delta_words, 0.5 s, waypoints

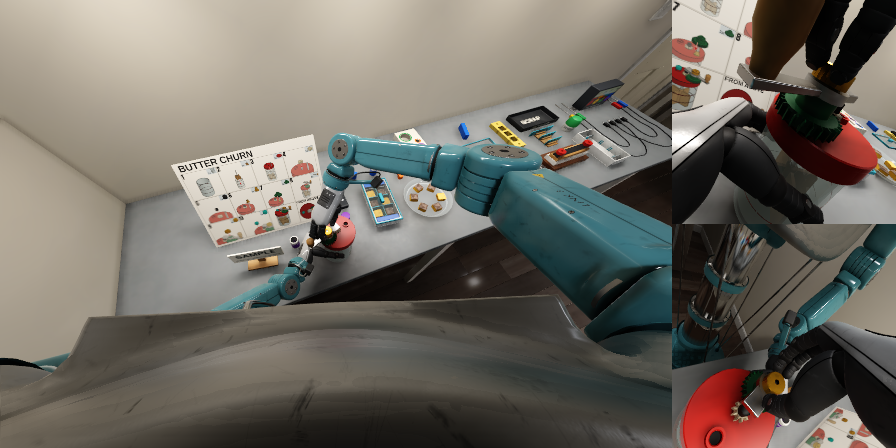R -24 547 290, 0 100 0, -59 -1 -81, 31, tips 15 24 124, 24 69 125, 7 69 125. L -6 664 313, 86 37 35, 37 0 -93, 96, tips 15 13 122, 21 -102 126, 4 -97 126. Base. Head -3 61. Camera 742, 0 87 49, 100 0 0

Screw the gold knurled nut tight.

R down 2 near 1 tipaway 0 close 8t500506501i499497500m500499501 L right 0 tipaway 0 close 14t500484503i499515503m500510500 B500500500 E500500
